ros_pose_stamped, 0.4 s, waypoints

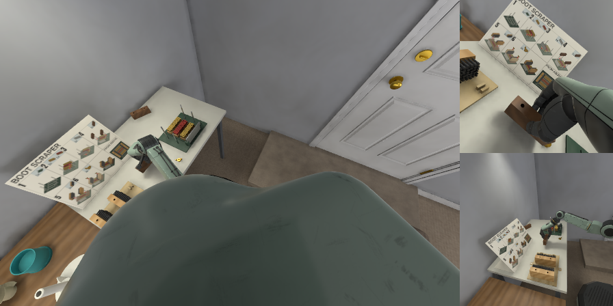R 666 169 89, 4 4 -100, 81 58 5, 24, tips 20 34 149, 26 78 151, 6 76 150, -17 74 145. Base. Camera 83 -35 890, 39 -26 -89, -55 -83 0
pose: {position: {x: 0.6656, y: 0.1693, z: 0.0888}, orientation: {x: 0.458, y: 0.889, z: 0.024, w: 0.007}}
gripper: {position: 0.0236}
thumb: {thumb_x: 0.0205, thumb_y: 0.0342, thumb_z: 0.1488}
index: {index_x: 0.0263, index_y: 0.0778, index_z: 0.1505}
middle: {middle_x: 0.0056, middle_y: 0.0760, middle_z: 0.1496}
ring: {ring_x: -0.0166, ring_y: 0.0737, ring_z: 0.1455}
base: {forward: 0.0000, left: 0.0000, turn_left: 0.000}

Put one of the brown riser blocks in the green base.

pose: {position: {x: 0.6824, y: 0.1324, z: 0.1258}, orientation: {x: 0.588, y: 0.809, z: 0.017, w: 0.009}}
gripper: {position: 0.0092}
thumb: {thumb_x: 0.0215, thumb_y: 0.0692, thumb_z: 0.1348}
index: {index_x: 0.0262, index_y: 0.0560, index_z: 0.1434}
middle: {middle_x: 0.0056, middle_y: 0.0680, middle_z: 0.1456}
ring: {ring_x: -0.0156, ring_y: 0.0686, ring_z: 0.1435}
base: {forward: -0.0005, left: 0.0000, turn_left: 0.000}
